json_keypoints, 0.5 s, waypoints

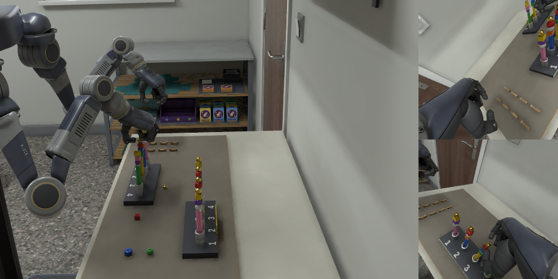R 419 -25 925, -9 23 -97, 94 35 0, 14, tips 17 27 106, 17 67 107, 6 43 74, -10 41 65, -21 39 59. L 420 322 920, 0 0 -100, -93 37 0, 14, tips 17 -27 107, 17 -67 107, 7 -43 74, -10 -40 66, -22 -39 60. Base. Camera 631 -1271 1462, -1 92 -39, 100 0 -3
{"right": {"points": [429.8, -52.0, 1041.6, 403.7, -30.7, 925.2, 435.3, -18.9, 925.2], "thumb": [16.9, 26.6, 106.3], "index": [17.2, 67.5, 107.5], "middle": [5.8, 43.3, 73.6], "ring": [-9.7, 41.1, 65.2], "little": [-21.2, 38.8, 59.3]}, "left": {"points": [420.1, 322.2, 1039.6, 404.0, 328.5, 919.7, 435.5, 316.0, 919.6], "thumb": [17.4, -26.5, 106.6], "index": [17.4, -67.5, 107.4], "middle": [6.5, -43.3, 73.9], "ring": [-9.7, -40.2, 65.6], "little": [-21.5, -38.8, 59.7]}, "base": [0.0, 0.0, 0.000]}

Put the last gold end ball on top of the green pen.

{"right": {"points": [442.4, -59.1, 1057.4, 410.3, -22.3, 946.5, 443.2, -15.5, 944.3], "thumb": [16.9, 26.7, 106.2], "index": [17.1, 67.3, 107.3], "middle": [5.8, 43.4, 73.8], "ring": [-9.7, 40.1, 66.2], "little": [-20.7, 39.0, 59.1]}, "left": {"points": [420.3, 322.1, 1039.6, 403.9, 328.5, 919.7, 435.9, 315.9, 919.6], "thumb": [17.4, -26.6, 106.6], "middle": [6.5, -43.3, 74.0], "ring": [-9.7, -40.2, 65.7], "little": [-21.4, -38.8, 59.7]}, "base": [-0.2, 0.2, 0.000]}
